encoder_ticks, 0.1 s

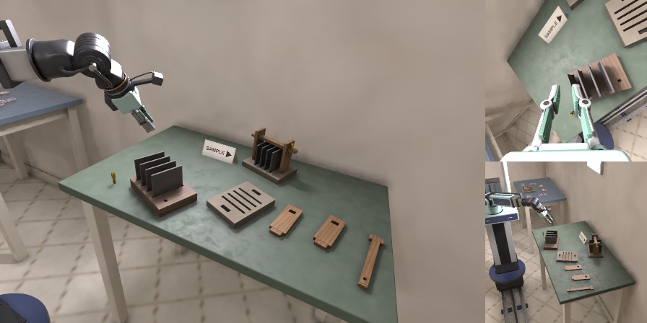R joints -41 99 32 32 23 -74 -4, 456 466 1067, 6 55 -83, 71 -62 -35, 22. Torso joints 688. Base. Camera 970 -73 1370, -32 81 -50, 91 41 9
1580,3170,32,32,2306,1208,1998,22,688,0,0,2048

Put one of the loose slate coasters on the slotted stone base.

1608,3158,33,33,2286,1246,1834,22,688,0,0,2048
